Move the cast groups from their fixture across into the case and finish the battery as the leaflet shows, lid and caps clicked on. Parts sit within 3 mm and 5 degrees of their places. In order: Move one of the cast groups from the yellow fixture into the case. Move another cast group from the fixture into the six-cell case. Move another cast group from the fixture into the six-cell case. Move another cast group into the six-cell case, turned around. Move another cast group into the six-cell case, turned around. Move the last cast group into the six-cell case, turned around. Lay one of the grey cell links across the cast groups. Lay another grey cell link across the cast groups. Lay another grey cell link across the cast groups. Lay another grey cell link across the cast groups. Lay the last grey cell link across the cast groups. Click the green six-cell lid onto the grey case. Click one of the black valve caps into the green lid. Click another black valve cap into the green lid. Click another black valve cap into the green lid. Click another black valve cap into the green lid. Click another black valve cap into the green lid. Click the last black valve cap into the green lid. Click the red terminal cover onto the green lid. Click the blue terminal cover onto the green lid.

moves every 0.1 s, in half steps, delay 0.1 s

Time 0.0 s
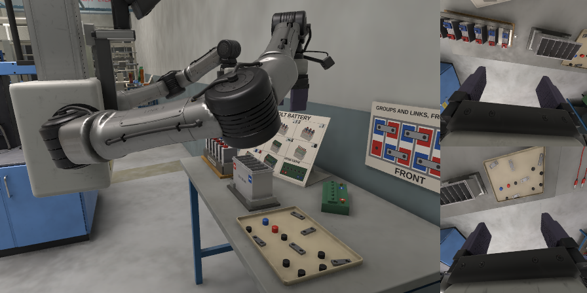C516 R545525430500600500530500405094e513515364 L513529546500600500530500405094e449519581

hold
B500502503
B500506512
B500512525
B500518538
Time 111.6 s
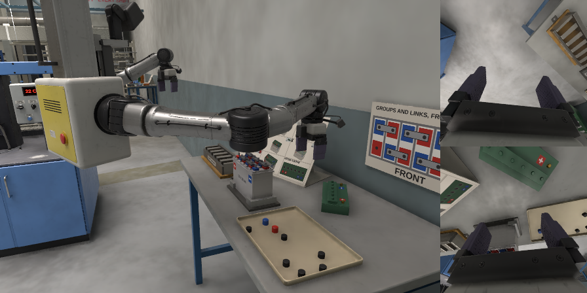C516 R581574485499600500536500407094e521538429 L433529637500600500574500432094e360518635

R577512497499414498500
R573530499499418498500
R563552500499430498500
R544572498499448498500
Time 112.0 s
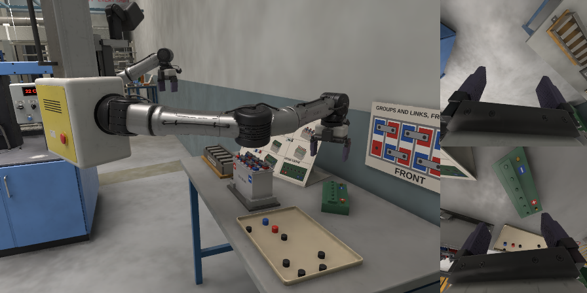C516 R598580485499600501587501450094e526539447 L434529637500600500574500432094e360518635

R528584497499468498500
R517588498499482498500
R509578500499492498500
R503558501
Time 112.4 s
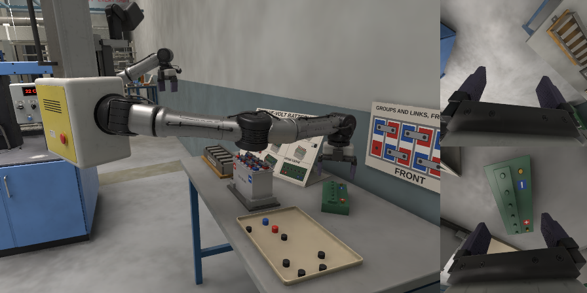C516 R602596484499600500594501465094e526545454 L433529637500600500574500432094e360518635

R502536499
hold
hold
hold
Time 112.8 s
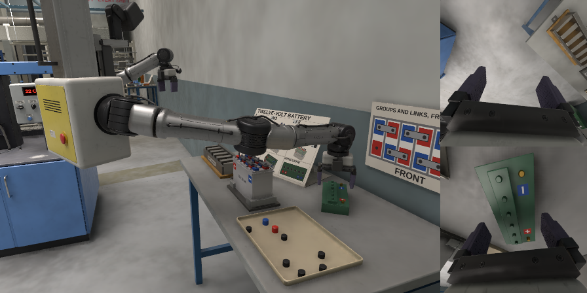C516 R602603484500600500594500465094e526548456 L433529637500600500574500432094e360518635

hold
hold
R502518499
R502536499
R501546502
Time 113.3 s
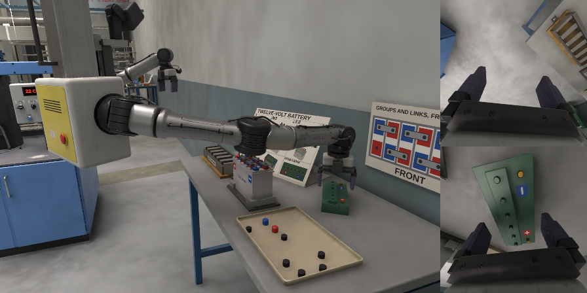C516 R603606484500600500594500465094e526550458 L434529637500600500574500432094e360518635

R502544499
R502540499
R500532500500500500482
R500518500
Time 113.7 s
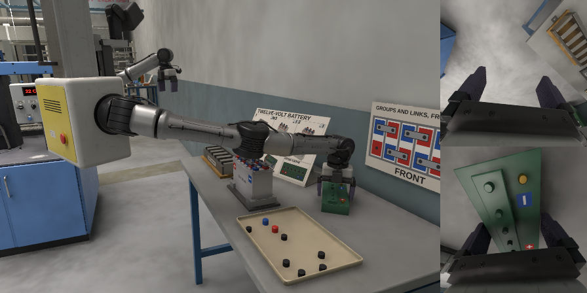C516 R603614484500600500594500465094e526553462 L433529637500600500574500432094e360518635

R500506500
hold
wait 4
R500496500
R500482500
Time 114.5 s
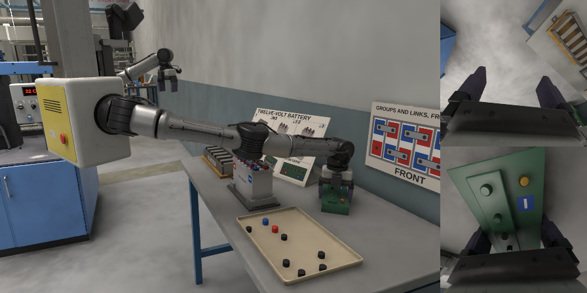C516 R603616484500600500594500465084e525554463 L433529637500600500574500432094e360518635

R502460499e504472478
R502422499e506458463
R500390500500502500500
R493374504500512500500
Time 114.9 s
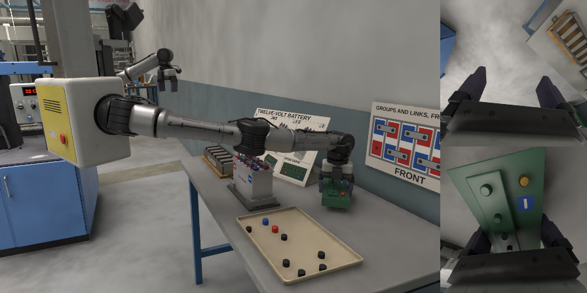C516 R603604484500600500594500465084e526547456 L433529637500600500574500432094e360518635

R482372509500524500500
R463384516501548502500
R448402521501570502500
R439436526500582500500e491478451
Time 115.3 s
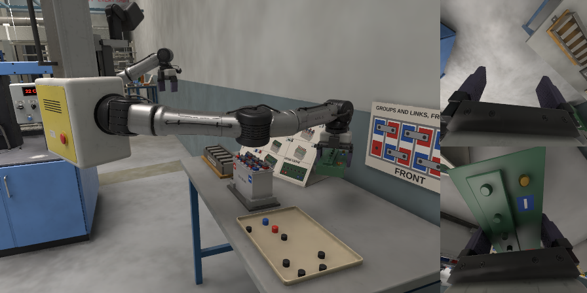C516 R597578486500600500581500441084e526538446 L434529637500600500574500432094e360518635

R434468529501590502500
R430488530501594502500
R430498530501594502500
R431500532503594501500
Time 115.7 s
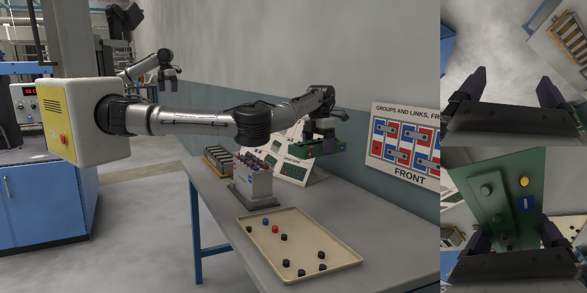C516 R585571492501600499535499406084e524537439 L433529637500600500574500432094e360518635

R433500531503592501500
R432500529501592502500
R430502530501594502500e494500483
R431502532501594502500e496494488
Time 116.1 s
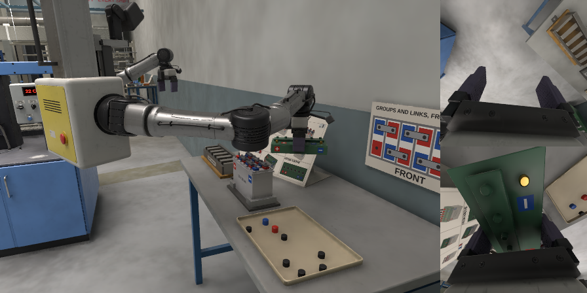C516 R570571498501600500467500405084e522538433 L433529637500600500574500432094e360518635

R433500531501592502500e498500496
R440498528501584502500e499506498
R449502523500572500500e500504500
R465510515500548500500e500502500
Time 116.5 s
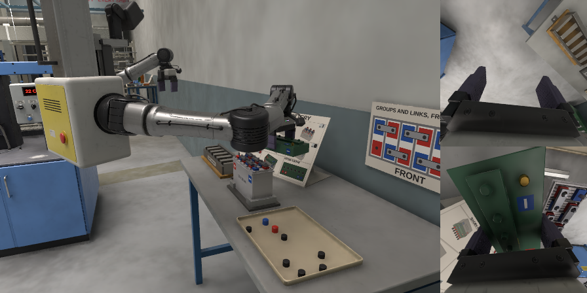C516 R555571505500600500412500452084e522538431 L433530637500600500574500433094e360518635

R482512509500524500500
R494510505501510502500
hold
hold
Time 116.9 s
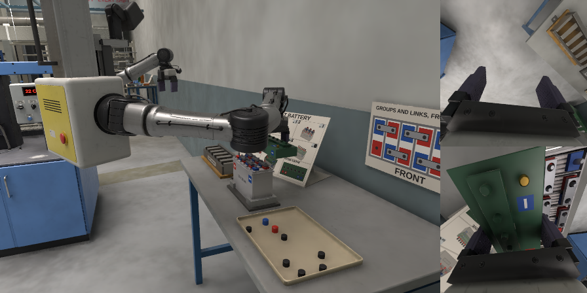C516 R551573506500600500405500468084e522539431 L433529637500600500574500432094e360518635

hold
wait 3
R483500493
R464500487
R445502478
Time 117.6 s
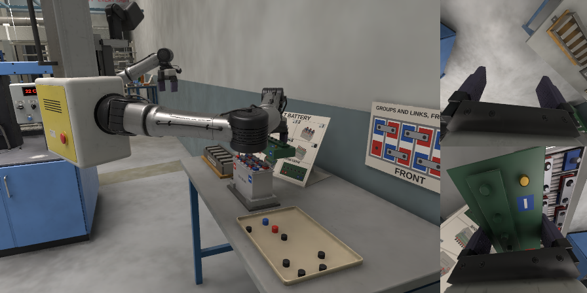C516 R547574505500600500405500468084e521539429 L434529637500600500574500432094e360518635

R431502474500500500500
R428502473
R435504477500500500500
R459512485
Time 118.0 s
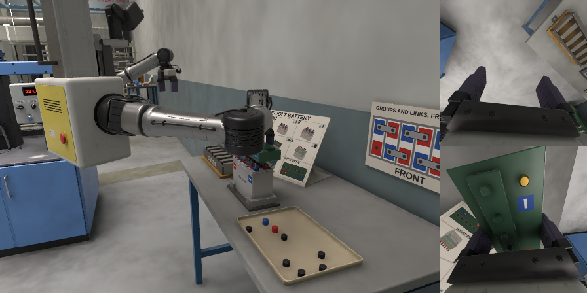C516 R534574501501600500405501468084e518538422 L433529637500600500574500432094e360518635

R483522493
R497526499
R500526500
R500526500
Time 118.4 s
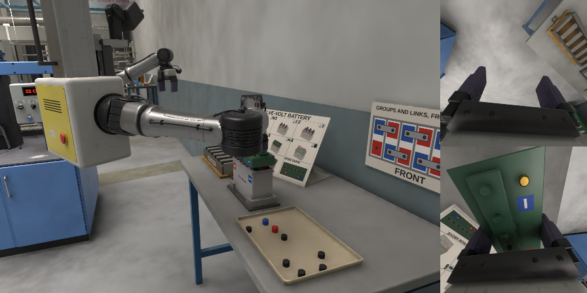C516 R531580499500600500405500468084e516538419 L433529637500600500574500432094e360518635

R500524500
R500518500
R501514502
R500516500
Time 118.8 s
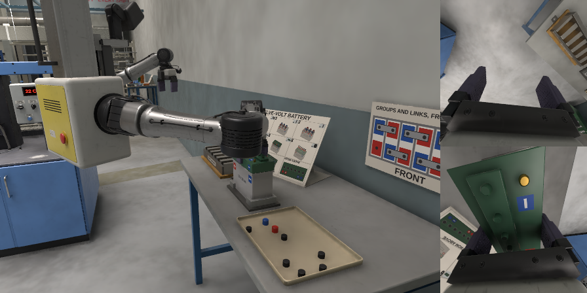C516 R531583499500600500405500468084e516539419 L434529637500600500574500432094e360518635

R500522500
hold
R500520500
hold
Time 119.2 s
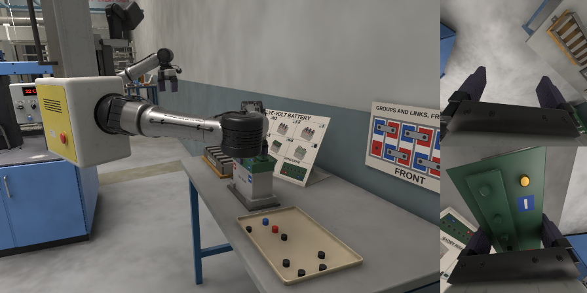C516 R530584499500600500405500468084e516539419 L434530637500600500574500432094e360518635

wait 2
R500506500
R499496498
hold
R500494500
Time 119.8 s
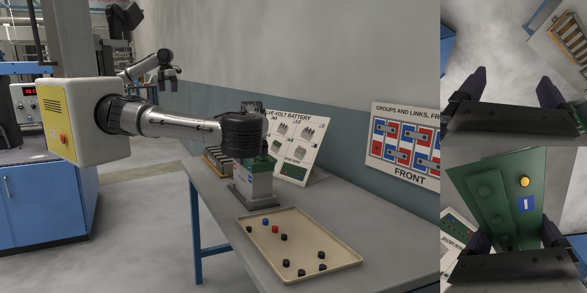C516 R530584499500600500405500468084e516539419 L433530637500600500574500433094e360518635

hold
hold
R500498500499500498514
hold
R500500500
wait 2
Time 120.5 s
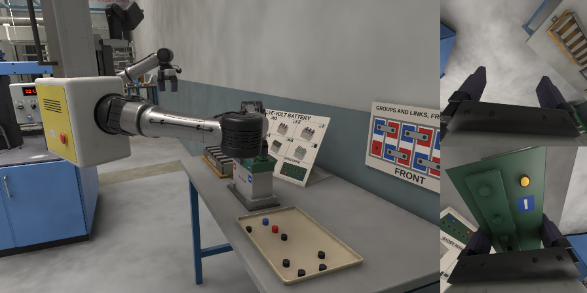C516 R530584499500600500405500468086e516539419 L434529637500600500574500432094e360518635

hold
hold
R500498500
R500484500
R500466500
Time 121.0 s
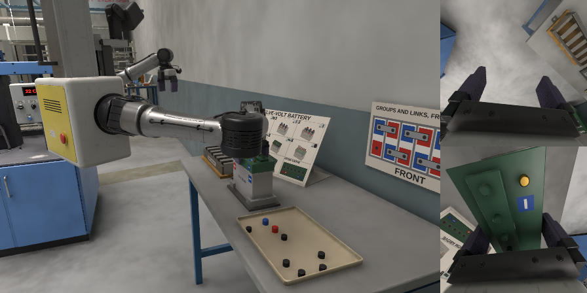C516 R530583499501600500405501468094e516539419 L433529637500600500574500432094e360518635

R501442497
R503428492500500500460
R506444472500500500460
R512470447500500500460
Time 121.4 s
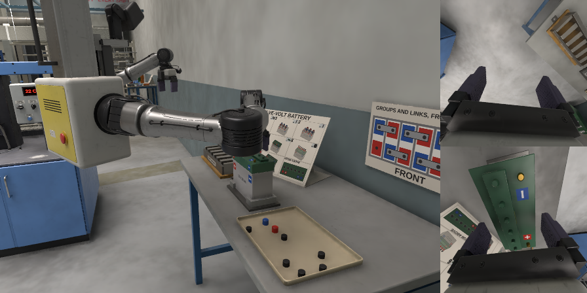C516 R531572499501600500405501468094e516537419 L433529637500600500574500432094e360518635

R517488413
R522498391
R525500380499500503460e432474413
R527500379499500503460e428478422
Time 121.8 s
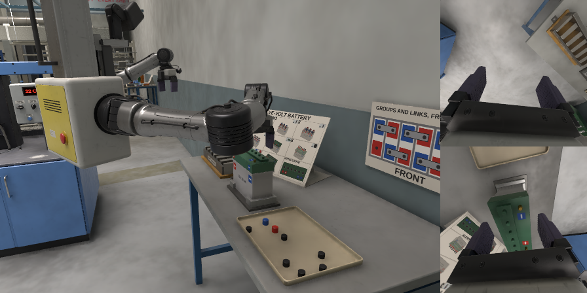C516 R534568482501600500405501468078e507532405 L433529637500600500574500432094e360518635

R527502379500500500460e428480431
R525506380
R523516381
R523530386
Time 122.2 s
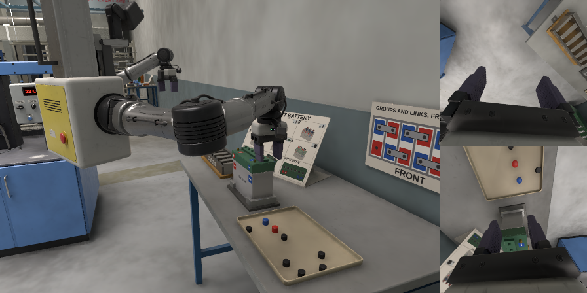C516 R540569456500600500405500468045e491527390 L433529637500600500574500432094e360518635

R521546403500500500500
R517560422
R513570445e484506490
R509578460
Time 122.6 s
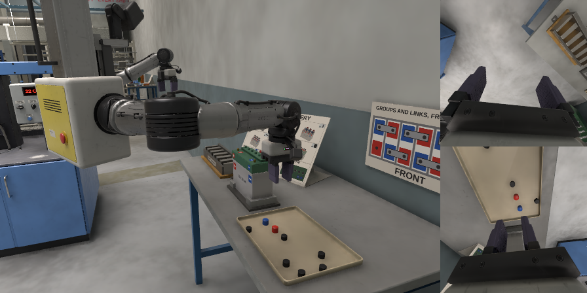C516 R544578434500600500405500468029e481524383 L433530637500600500574500432094e360518635

R505582475
R504584482
R503584492
R501582497
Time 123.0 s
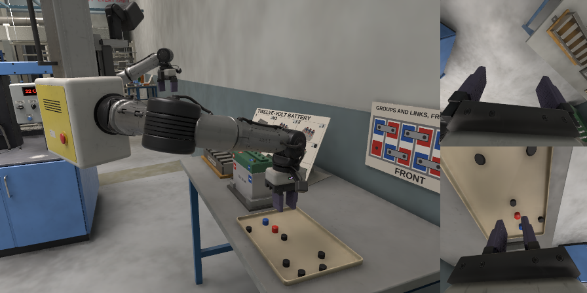C516 R546598427500600500405500468029e482526384 L433529637500600500574500432094e360518635

R498566501
R500544500
R500522500
hold
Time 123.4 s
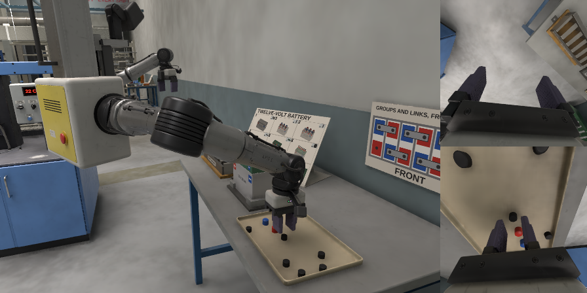C516 R546611427500600500405500468029e486527386 L433529637500600500574500432094e360518635

hold
hold
hold
R502510499
R503522496
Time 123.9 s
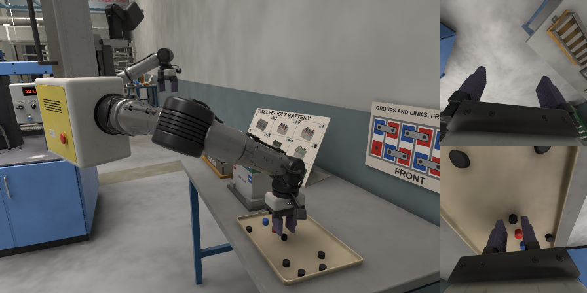C516 R546611427500600500405500468029e486527386 L433529637500600500574500432094e360518635

R501526497e506510504
R500524500500500500480
R500514500
hold
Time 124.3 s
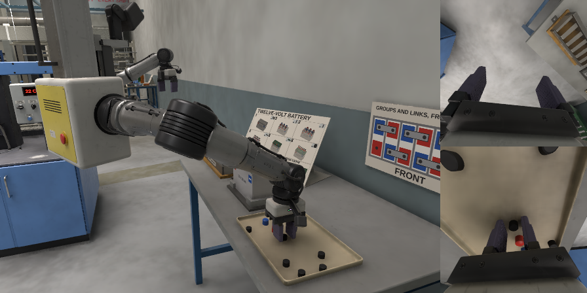C516 R546616427500600500405500468029e487529387 L433530637500600500574500432094e360518635

R500500500
hold
hold
hold
hold
